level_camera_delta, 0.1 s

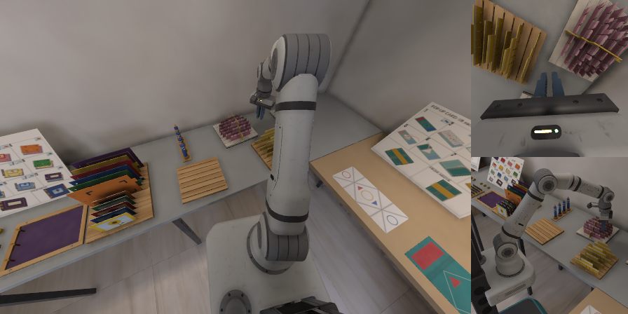R 129 525 671, 0 100 1, -85 0 52, 10. Camera 1482, 0 79 61, 100 0 0

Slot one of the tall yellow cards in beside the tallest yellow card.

R523502491500520500500
